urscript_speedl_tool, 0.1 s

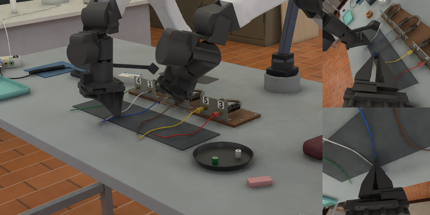R -127 458 1271, -7 100 -3, 40 0 -92, 0. L 6 333 1189, -48 55 68, 80 59 9, 11. Camera 1293, -1 33 94, 100 4 0

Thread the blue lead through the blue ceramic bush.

speedl(in_tool([0.000, 0.000, 0.000, 0.00, 0.00, 0.00]), a=5) # right
rq_move(255) # right
speedl(in_tool([0.000, 0.000, 0.000, 0.00, 0.00, 0.00]), a=5) # left
rq_move(230) # left
